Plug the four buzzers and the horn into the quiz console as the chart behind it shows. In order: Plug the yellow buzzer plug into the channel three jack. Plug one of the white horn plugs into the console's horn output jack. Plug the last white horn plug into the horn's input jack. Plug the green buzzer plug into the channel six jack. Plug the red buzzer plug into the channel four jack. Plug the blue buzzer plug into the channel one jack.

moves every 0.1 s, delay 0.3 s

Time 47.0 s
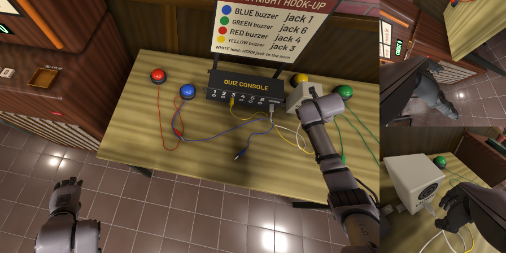C566 R632679337481597512593514534034t514522624i523571625m505572625r489540563l473539556e613629240 L397670250460592495517502402096t515512623i526395624m505394625r484394622l460398603e438642152

R498499485502460499500l500500501
R498500486503460499500
R498501485503459500500
R499502486502460500500
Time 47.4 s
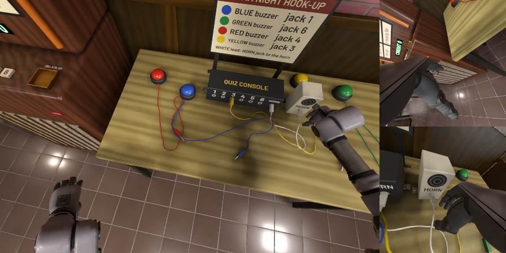C566 R632679331479598502565512575037t515521624i523572625m505573625r489540565l473538559e626619230 L397670250460592495517502402096t515512623i526395624m505394625r484394622l460398603e438642152

R499503487502463500500
R500504488502465500500
R500505488502466501500
R499505489502465501500
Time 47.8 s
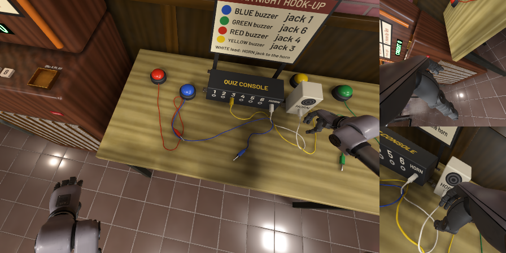C566 R630680324482598493508509599037t515521624i523572625m505573625r489540566l473538559e639599227 L397670250460592495517502402096t515512623i526395624m505394625r484394622l460398603e438642152

R498505489502465501500
R498506488502463501500
R498508488502460502500
R497510489502460502500
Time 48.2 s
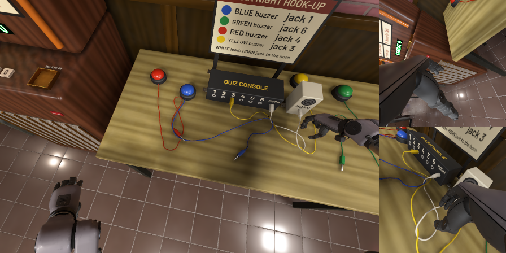C566 R630682320486598489466506594037t515521624i523572625m505573625r489540566l473538559e640596230 L397670250460592495517502402096t515512623i526395624m505394625r484394622l460398603e438642152

R497511489501461502500
R499511491501466502500
R499512493500473501500
R499515494500482500500
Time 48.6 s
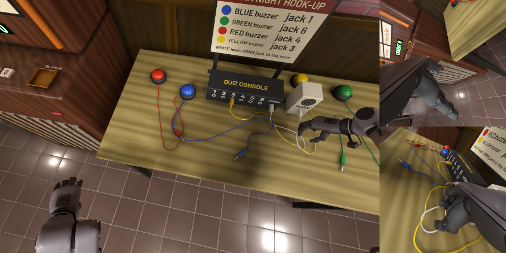C566 R629686314491599485417501556037t515521624i523572625m505573625r489540566l473538559e631609239 L397670250460592495517502402096t515512623i526395624m505394625r484394622l460398603e438642152

R499515495499490500500
hold
hold
hold
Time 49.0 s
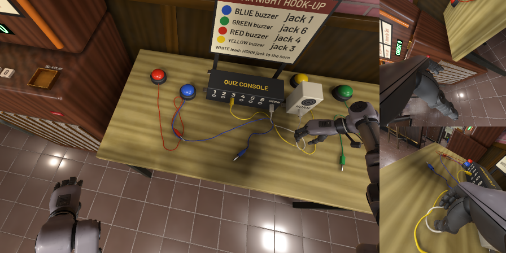C566 R629692311494598484405499531037t515521624i523572625m505573625r489540566l473538559e622615248 L397670250460592495517502402096t515512623i526395624m505394625r484394622l460398603e438642152

hold
B499497499
B495487495
B488473490
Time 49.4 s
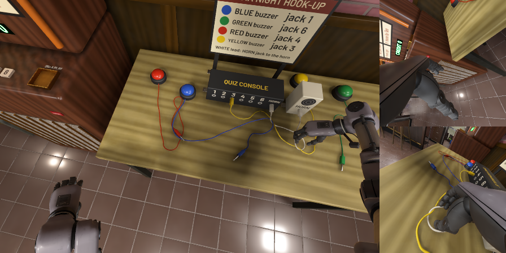C566 R629692311494598483405500530037t515521624i523572625m505573625r489540566l473538559e622616249 L397670250460592495517502402096t515512623i526395624m505394625r484394622l460398603e438642152

R504499499 B482459486
B479450483
B477446482
B478449482
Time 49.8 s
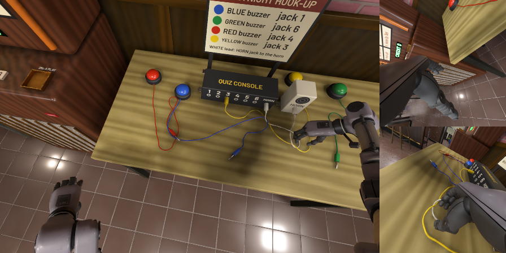C567 R632693315494598483405500531037t515521624i523572625m505573625r489540566l473538559e622616253 L400670254460592495517502401096t515512623i526395624m505394625r484394622l460398603e439642156

B481457485
B487469489
B493483494
hold
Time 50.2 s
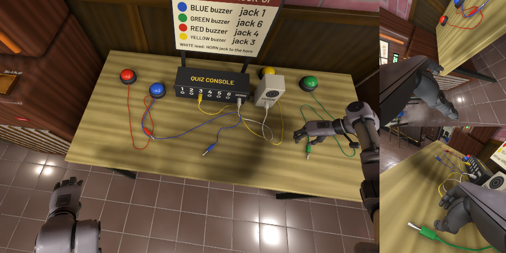C566 R634692315494598483405500531037t515521624i523572625m505573625r489540566l473538559e622616254 L401671255460592495517502401096t515512623i526395624m505394625r484394622l460398603e439642157

hold
hold
hold
hold
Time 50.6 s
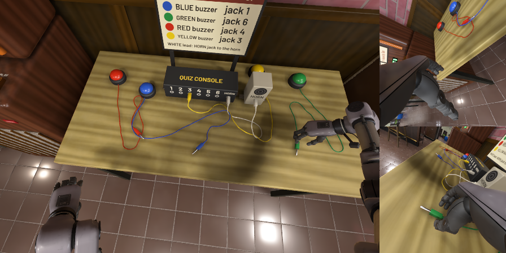C566 R631691316494598483405500531037t515521624i523572625m505573625r489540566l473538559e624615254 L400669254460592495518502402096t515512623i526395624m505394625r484394622l460398603e441641157

hold
R499501500i500499500
R498507499500499500500t500504500i500496500m500496500
R497513498500498500500t500505500i500495500m500495500
R497515498i500495500m500495500
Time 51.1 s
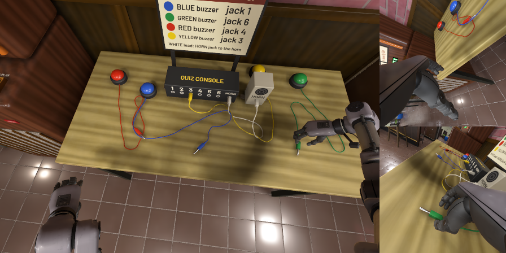C566 R632691316494598483405500531037t515521624i523572625m505573625r489540566l473538559e625615254 L400669255460592495517502402096t515512623i526395624m505394625r484394622l460398603e441641157

R498512499500499500500t500504500i499495500m500495500
R499509500t500504500i499495500m500495500
R500505500t500504500i499495500m500495500
R500503500t500504500i499494500m500495500
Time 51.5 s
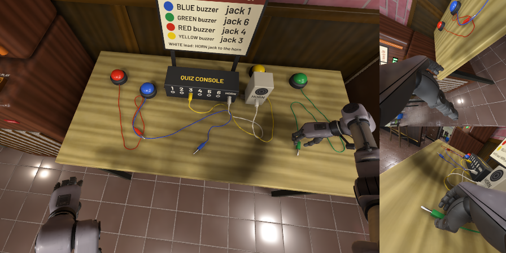C566 R631696315494598483404500529027t515525624i522567625m505568625r489540566l473538559e621617257 L400669255460592495517502402096t515512623i526395624m505394625r484394622l460398603e441641157

Rt500504500i499494500m500495500
Rt500504500i499494500m500495500
Rt500499500i500498500m500495500
Rt500501500i500497499m500499500
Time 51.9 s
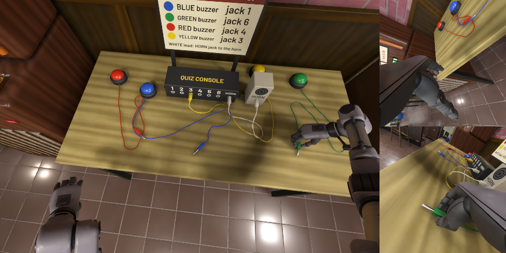C566 R631698315495598483404500528018t515529624i522561626m505562625r489540566l473538559e620618258 L400669255460592495517502402096t515512623i526395624m505394625r484394622l460398603e441641157

Rt501513496i499493497m500496497r500500499l500500499
R500501500t502525491i499488495m500492495r500500497l500500497
Rt504531487i499485494m500488493
Rt504529488r500500497
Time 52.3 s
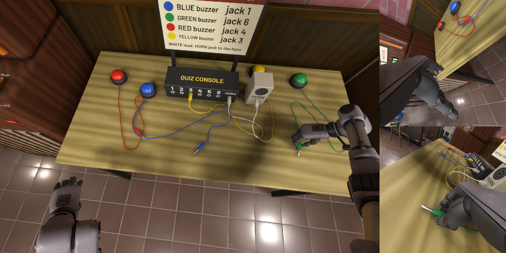C566 R631698315495598483404500528014t515529625i521557626m505558626r489540566l473538559e620618258 L400669255460592495517502402096t515512623i526395624m505394625r484394622l460398603e441641157

Rm500487494r500500497l500500498
Ri499484494l500500498
Rr500500497l500500498
R499500500r500501497l500501498
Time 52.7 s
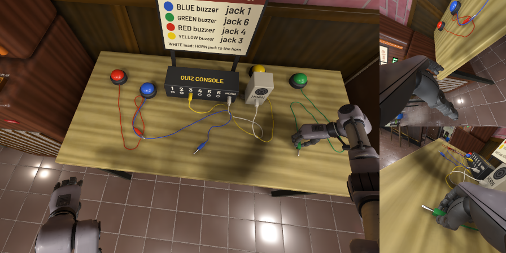C566 R631698315495598483404500528010t514532624i521557625m505558624r489540563l473538557e620618258 L400669255460592495517502402096t515512623i526395624m505394625r484394622l460398603e441641157

R498500500
Ri499484493r500501498l500501498
hold
hold
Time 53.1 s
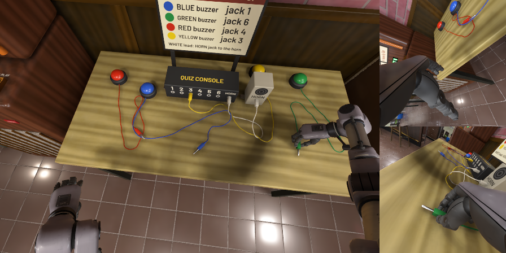C566 R631698315495598483404500528010t514532624i521557626m505558625r488541558l473538554e620618258 L400669255460592495517502402096t515512623i526395624m505394625r484394622l460398603e441641157

R500491500500502499500r500501499l500501498
R499483500500506499500
R500482499500517499500
R499488499500528499500
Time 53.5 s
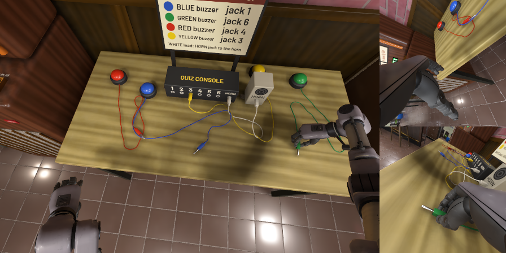C566 R630697315495598483404500529010t514532624i521557626m505558625r488541557l472539552e621618256 L400669255460592495517502402096t515512623i526395624m505394625r484394622l460398603e441641157

R499491498499537499500
R499492499499541499500
R499493499499541499500
R498494499499540499500
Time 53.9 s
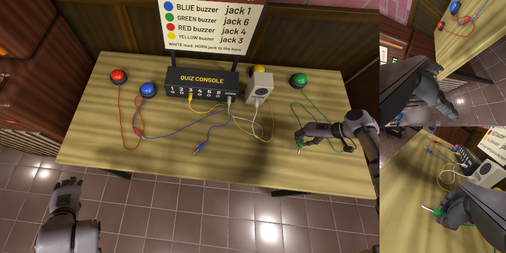C566 R630691315492598484420503560010t514532624i521557626m505558625r488542556l472540551e634610240 L400669254460592495517502402096t515512623i526395624m505394625r484394622l460398603e441641157

R498495499499535500500
R498495500500528500500
R498496500500525500500
R497496499500524500500
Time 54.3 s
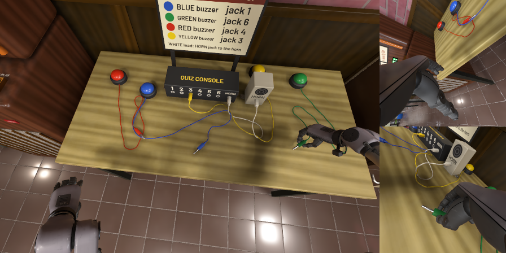C566 R629689314486598488464506593010t514532624i521557626m505558625r488542556l472540551e644594231 L400669254460592495517502402096t515512623i526395624m505394625r484394622l460398603e441641157

R497496499499525500500
R497496499499526500500
R498496500500527500500
R497495499499533501500
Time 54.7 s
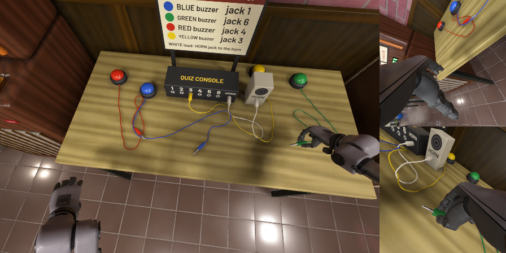C566 R628687314483598492494507600010t514532624i521557626m505558625r488542556l472540551e645591228 L400669254460592495517502402096t515512623i526395624m505394625r484394622l460398603e441641157

R496495499499539501500
R496494499499542501500
R495494498498542501500
R495494498498542502500
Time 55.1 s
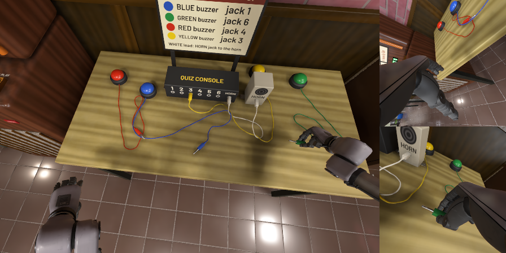C566 R627685314480598498536509593010t514532624i521557626m505558625r488542556l472540551e644594223 L400669255460592495517502402096t515512623i526395624m505394625r484394622l460398603e441641157

R493495498499542502500t505528488r500501499
R493496497499542502500
R492497497498542502500
R492498498498542502500
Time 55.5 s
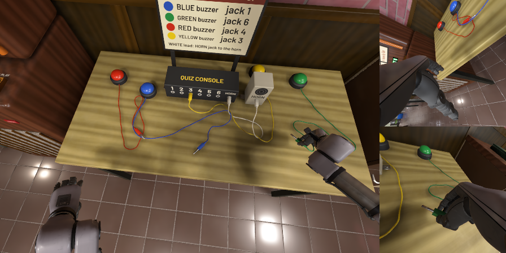C566 R625683314480598508582512556010t514532624i521557626m505558625r488542556l472540551e637609219 L400669255460592495517502402096t515512623i526395624m505394625r484394622l460398603e441641157

R491498499499542502500
R492499499500538502500
R493500499500533502500
R492503500499523501500
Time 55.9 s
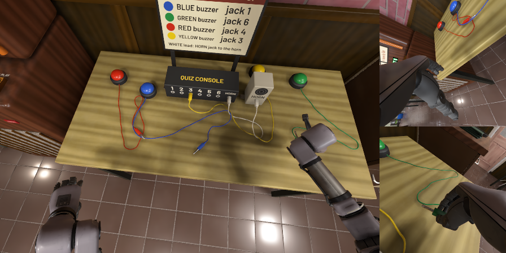C566 R622681313485597518599515499010t515533624i521557626m505558625r488543555l472540551e622628222 L400669255460592495517502402096t515512623i526395624m505394625r484394622l460398603e441641157

R490505502499514501500
R493504502
R497501501500502500500
hold
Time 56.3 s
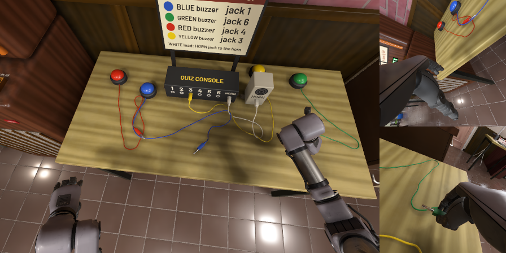C566 R619682313492597523589517458010t515533624i521557626m505558625r488543555l472540551e607638231 L400669255460592495517502402096t515512623i526395624m505394625r484394622l460398603e441641157

hold
B501501501
B504507509
B509517525
B515529543
